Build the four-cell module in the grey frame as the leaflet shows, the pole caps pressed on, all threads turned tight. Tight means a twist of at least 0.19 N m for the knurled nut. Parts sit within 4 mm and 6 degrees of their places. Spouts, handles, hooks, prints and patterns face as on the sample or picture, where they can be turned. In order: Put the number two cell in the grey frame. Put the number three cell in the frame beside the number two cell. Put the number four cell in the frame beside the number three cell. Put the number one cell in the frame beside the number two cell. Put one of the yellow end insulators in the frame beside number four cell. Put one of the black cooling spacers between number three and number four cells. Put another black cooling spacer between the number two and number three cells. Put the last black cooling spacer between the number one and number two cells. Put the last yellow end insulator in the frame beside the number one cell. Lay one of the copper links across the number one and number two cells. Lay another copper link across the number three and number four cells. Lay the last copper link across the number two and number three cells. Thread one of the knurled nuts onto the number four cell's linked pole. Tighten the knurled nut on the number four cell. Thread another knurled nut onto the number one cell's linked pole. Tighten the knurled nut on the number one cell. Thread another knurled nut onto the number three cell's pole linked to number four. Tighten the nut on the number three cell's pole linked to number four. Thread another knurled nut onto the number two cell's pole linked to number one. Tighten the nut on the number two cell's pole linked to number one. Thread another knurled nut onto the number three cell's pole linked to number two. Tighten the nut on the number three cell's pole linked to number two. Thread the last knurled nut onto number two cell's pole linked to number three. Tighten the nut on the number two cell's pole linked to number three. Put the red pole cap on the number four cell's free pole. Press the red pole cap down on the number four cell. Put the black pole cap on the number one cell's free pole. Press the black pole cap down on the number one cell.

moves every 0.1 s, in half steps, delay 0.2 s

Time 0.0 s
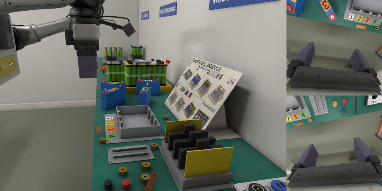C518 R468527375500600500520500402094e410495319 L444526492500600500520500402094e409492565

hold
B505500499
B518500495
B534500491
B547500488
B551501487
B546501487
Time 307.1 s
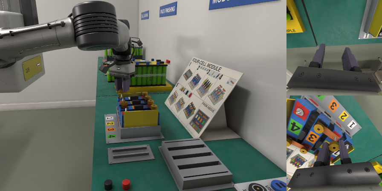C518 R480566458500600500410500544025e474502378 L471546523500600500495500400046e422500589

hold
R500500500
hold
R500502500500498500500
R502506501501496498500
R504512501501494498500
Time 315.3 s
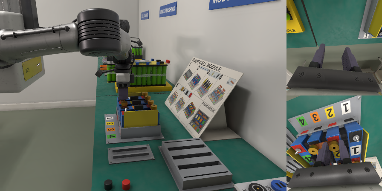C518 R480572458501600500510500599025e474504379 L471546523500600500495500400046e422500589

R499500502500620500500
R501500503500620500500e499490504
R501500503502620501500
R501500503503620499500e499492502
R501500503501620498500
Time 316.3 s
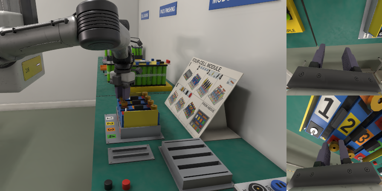C518 R480572458501600500564500423025e474500381 L471546523500600500495500400046e422500589

R503500502500622500500
R503502502500622500500e498488506
R503502502501622498500
R503502502501622498500
R504502501501620498500e498486503
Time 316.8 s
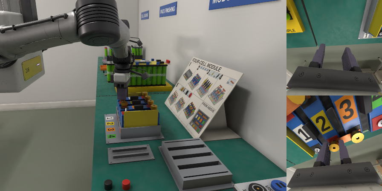C518 R480572458500600500458500409025e473496382 L471546523500600500495500400046e422500589

R503502499503612499510
R503500499500572500508
R503500499500526500500
hold
hold
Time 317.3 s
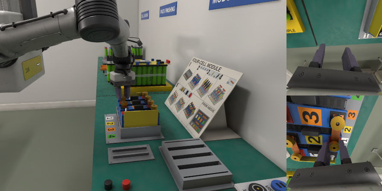C518 R480572458500600500411500454031e473494383 L471546523500600500495500400046e422500589

hold
hold
hold
R500502500500450500500e500502500
R500500500500400500500
R500500500498382499500
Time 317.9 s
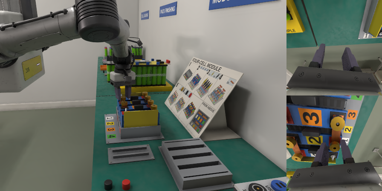C518 R480573458500600500419501442033e473494383 L471546523500600500495500400046e422500589

R500500500498380499500e502510497
R500500500500378500500
R500500500500378500500e502510494
R500500500500380500500
R500500500500380500500e501506498
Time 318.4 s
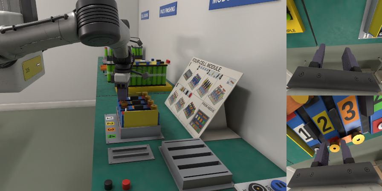C518 R480573458500600500517500401033e474498382 L471546523500600500495500400046e422500589

R500500500498380499500
R500500500498380499500
R500500500500380500500e502514494
R500500500500380500500
R500500500500378500500e501506496
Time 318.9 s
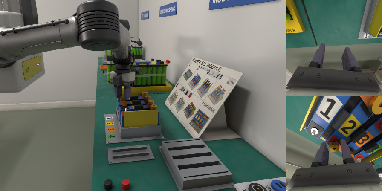C518 R480572458500600500599500483033e474501381 L471546523500600500495500400046e422500589

R500500500500378500500
R500500500498380499500e501506498
R500502500498380499500
R500500500500380500500e500502500
R500500500500380500500
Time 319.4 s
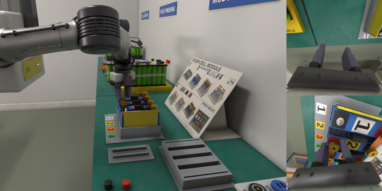C518 R480573458500600500566500575033e474503380 L471546523500600500495500400046e422500589

R500498500501380498500
R500500500500380500500e501508498
R500502500500380500500
R502500501500380500500e500502500
R500500500500380500500
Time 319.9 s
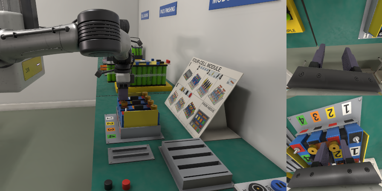C518 R480573458500600500452500588033e474505379 L471546523500600500495500400046e422500589

R500498500499386497483
R500500500501428498500
R500500500500474500500
hold
hold
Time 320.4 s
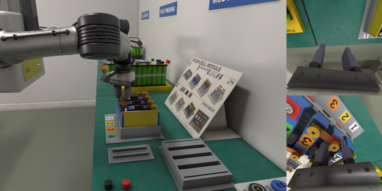C518 R480573458501600501408500540025e474506379 L471546523500600500495500400046e422500589

hold
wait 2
R500500500500550500500e499490504
R500500500500600500500
R500502500500620500500
R500502500502620501500e499494504
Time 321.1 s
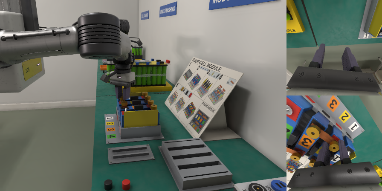C518 R480573458501600500421500561025e474505379 L471546523500600500495500400046e422500589

R500502500502620501500
R500502500502620501500
R499502502500620500500e500494500
R499500502500622500500
R499500502502622501490e499490502
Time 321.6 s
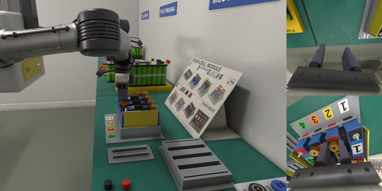C518 R480573458501600501521499598024e474504379 L471546523500600500495500400046e422500589

R499500502502620501500
R501500503502620501500e499490502
R501500503502620501500
R501500503502620501500e499490509
R501500503500620500500
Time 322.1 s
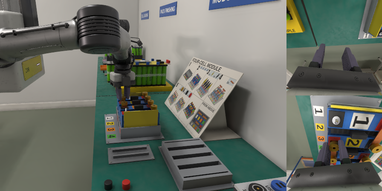C518 R480573458501600500597499524023e474502380 L471546523500600500495500400046e422500589

R502500504502622501500
R502500504502622501500e499492504
R502500504502622501500
R503500502500622500500e498488506
R503500502500620500500
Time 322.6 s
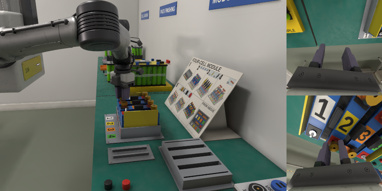C518 R480573458500600500564500423023e474499381 L471546523500600500495500400046e422500589

R503500502501620498500e498488506
R503500502501620498500
R504500501501622498500e497484508
R504500501500622500500
R504500501500612500510
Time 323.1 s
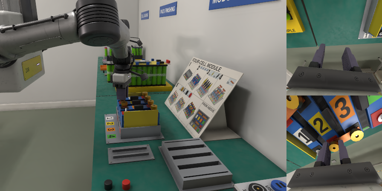C518 R480573458500600500458500409023e473496383 L471546523500600500495500400046e422500589

R503500499501572498500
hold
R503500499500504500500
hold
hold
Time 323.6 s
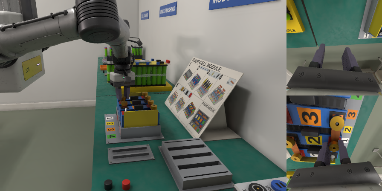C518 R480573458500600500411500454025e473495383 L471546523500600500495500400046e422500589

hold
hold
R500500500500450500500e500500500
R500500500500400500500
R500500500500382500500e502510494
R500500500500380500500
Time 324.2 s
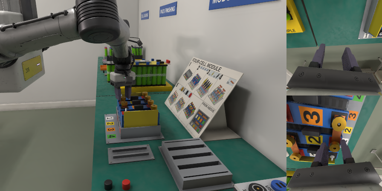C518 R480573458500600500426500433033e473496383 L471546523500600500495500400046e422500589

R500500500500380500500
R500500500498380499500e502510497
R500500500501380498500
R500500500500378500500e501506496
R500500500498378499500
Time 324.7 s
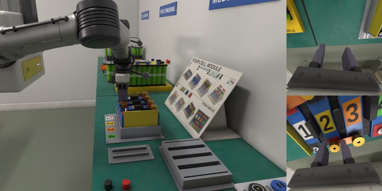C518 R480573458501600500527500404033e474499381 L471546523500600500495500400046e422500589

R500500500498378499500
R500500500500380500500e501508496
R500500500500380500500
R500500500500380500500e501506498
R500500500498378499500
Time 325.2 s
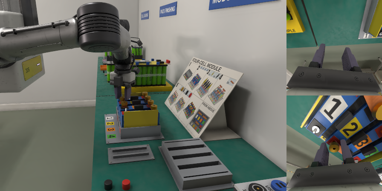C518 R480573458500600501599500483033e474501380 L471546523500600500495500400046e422500589

R500500500498378499500
R500500500500380500500e500504500
R500500500500380500500
R500500500500380500500
R500500500500380500500e501506496
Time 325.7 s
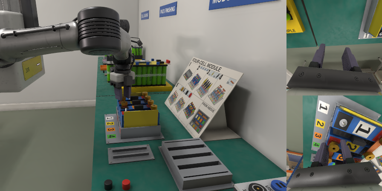C518 R480573458500600500558500582033e474503380 L471546523500600500495500400046e422500589

R500500500501380498500
R500500500499380497500
R500500500498378499500e501504503
R500498500500378500500
R500498500500388500483
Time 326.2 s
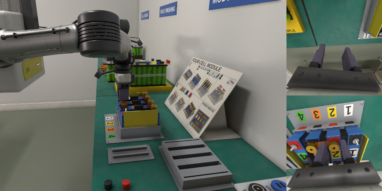C518 R480573458501600500452500588033e474505379 L471546523500600500495500400046e422500589

R500500500500430500500
R500502500500474500500
hold
hold
hold
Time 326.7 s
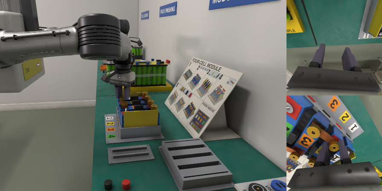C518 R480573458501600501408500540024e474507379 L471546523500600500495500400046e422500589

hold
R500500500500500500490
Re499490504
hold
hold
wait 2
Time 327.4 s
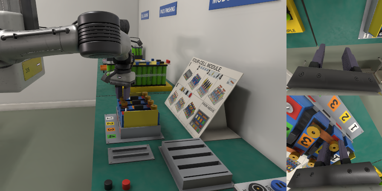C518 R480573458500600501408500540023e474505379 L471546523500600500495500400046e422500589

R500500500500550500500
R500500500500600500500
R500500500500618500500e499492504
R500500500500620500500
R500500500502620501500
R500500500502622501500e499494504
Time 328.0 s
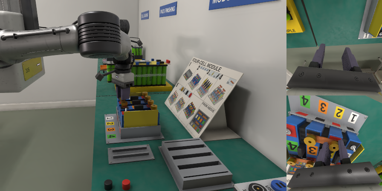C518 R480573458501600500455500589023e474505379 L471546523500600500495500400046e422500589

R499500502502622501500
R499502502502620501500
R499502502502620501500e499490502
R499502502502620501500
R501502503500620500500
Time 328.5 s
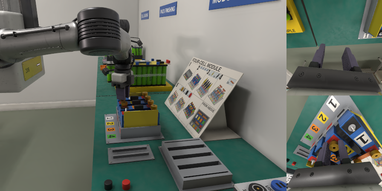C518 R480573458501600500561499579023e474503380 L471546523500600500495500400046e422500589

R501502503500622500500e500494507
R501502503502620501500
R501502503502620501500e499492504
R502502504502622501500
R502502504500620500500
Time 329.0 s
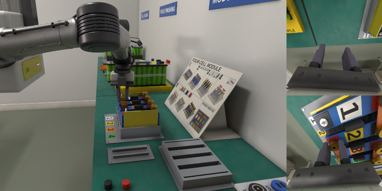C518 R480573458500600500598500479023e474501380 L471546523500600500495500400046e422500589

R502502504501620498500e498490506
R503502502501622498500
R503502502501620498500e498488506
R503502502502620501500
R503502502502622501500e498488506
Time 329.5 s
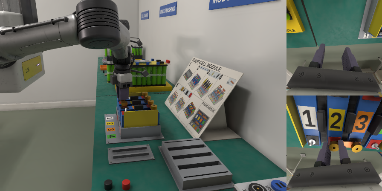C518 R480573458500600500524500403023e474498382 L471546523500600500495500400046e422500589

R503502502501622498500
R504502501501620498500
R503502499500614500510e498488503
R503502499500572500500
hold
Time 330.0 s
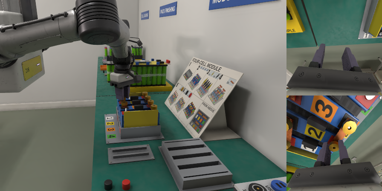C518 R480573458500600500417500444023e473495383 L471546523500600500495500400046e422500589

hold
hold
R500500500500500500500
hold
R500500500
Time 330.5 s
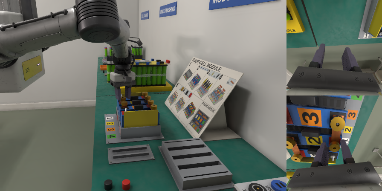C518 R480573458500600500411500454033e473495383 L471546523500600500495500400046e422500589

hold
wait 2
R500500500500452500500
R500500500500404500500e502510497
R500500500500386500500
R500498500501386498500
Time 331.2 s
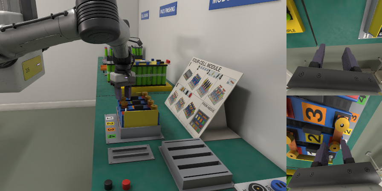C518 R480573458500600500441500420033e473496383 L471546523500600500495500400046e422500589

R500500500501386498500e501510496
R500500500498386499500
R500500500498386499500
R500500500500384500500e501506498
R500500500500384500500
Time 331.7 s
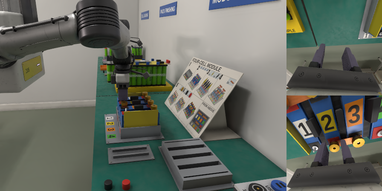C518 R480573458501600500532500405033e474499381 L471546523500600500495500400046e422500589

R500498500498384499500
R500500500498384499500
R500500500500384500500e501506496
R500500500500386500500
R500500500498386499500
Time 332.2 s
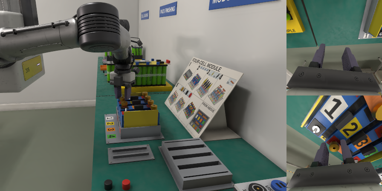C518 R480573458500600501599500483033e474501380 L471546523500600500495500400046e422500589

R500500500498384499500e501506498
R500500500500384500500
R502500501500386500500e500502500
R500500500500386500500
R500498500500384500500
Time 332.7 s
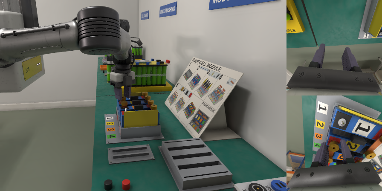C518 R480573458500600500562500578033e474503380 L471546523500600500495500400046e422500589

R500500500498386499500e501506498
R500502500499386497500
R500500500500392500483e500500500
R500500500500432500500
R500498500500476500500
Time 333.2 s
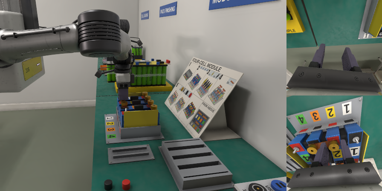C518 R480573458500600500457500590033e474505379 L471546523500600500495500400046e422500589

R500500500500496500500
hold
hold
R500500500500500500491
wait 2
R500500500500546500500
R500500500502590501500
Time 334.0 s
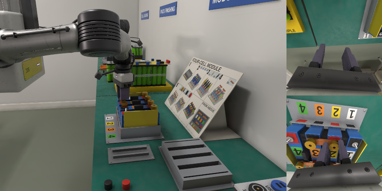C518 R480573458501600500453500588023e474505379 L471546523500600500495500400046e422500589

R500500500502608501500e499496504
R499500502500610500500
R499500502500610500500
R499500502502610501500e499492502
R499500502502608501500
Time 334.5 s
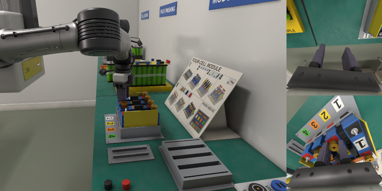C518 R480573458501600500543500590023e474504380 L471546523500600500495500400046e422500589

R501500503502608501500
R501500503500610500500e499492504
R501500503500610500500
R501502503502610501500
R501502503503610499500e499492504
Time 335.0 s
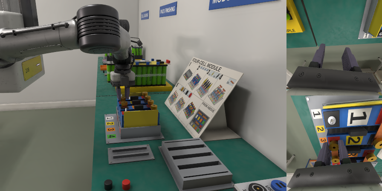C518 R480573458500600500599500511023e474502380 L471546523500600500495500400046e422500589

R502502504500610500500
R502502504500608500500
R502502504501608498500e499492502
R503502502501610498500
R503502502501610498500e498488506
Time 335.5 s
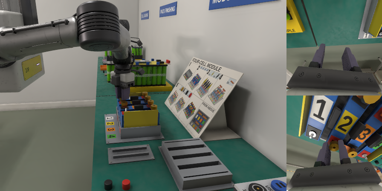C518 R480573458500600500562500422023e474500381 L471546523500600500495500400046e422500589

R503502502503606499500
R503500502502588501500
R503500502500570500500e499492504
R503500502501562498500
R503500502501556498500
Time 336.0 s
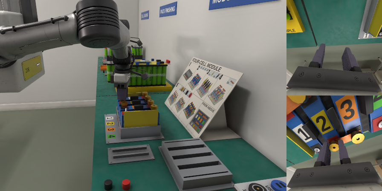C518 R480573458500600500481500402023e474498382 L471546523500600500495500400046e422500589

R502500501500536500500
hold
hold
hold
R501500503502500501510
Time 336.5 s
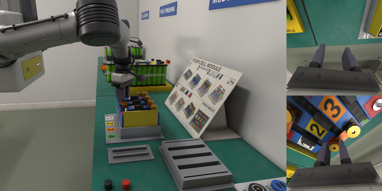C518 R480573458500600500456500410025e474497382 L471546523500600500495500400046e422500589

R501500503502500501508
hold
hold
hold
hold
hold
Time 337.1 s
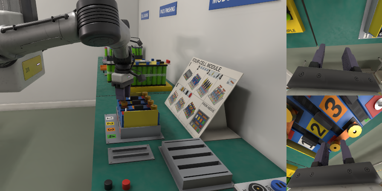C518 R480573458500600500456500410033e474497382 L471546523500600500495500400046e422500589

hold
R499482497
R500466493500500500503
R502456482e487470480
R505460467500502500500
R508478441
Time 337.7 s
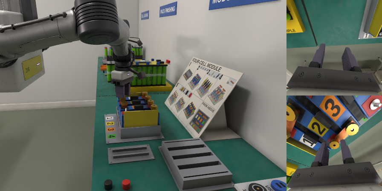C518 R480568457500600501456501410033e472494379 L471546523500600500495500400046e422500589

R510500418500502500500
R512516398500504500500
R514522387500504500500e461514403
R514524383
R514524383498504499500
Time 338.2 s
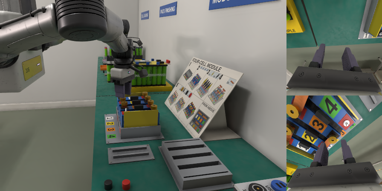C518 R483566437500600501454501411036e464494358 L471546523500600500495500400046e422500589

R516526381
R516526381499504502500e439524415
R514524383499504502500e436524422
R516522384500504500500e434538428
R514524383e431548431
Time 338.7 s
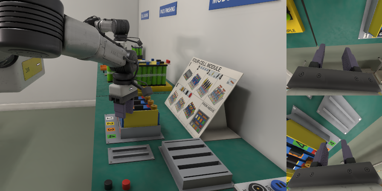C518 R487573402500600501450501413036e448501334 L471546523500600500495500400046e422500589

R514524383498504499500e433540442
R514526387e438530452
R514526394500504500500e446524462
R511534414e462520475
R508544436e478518486
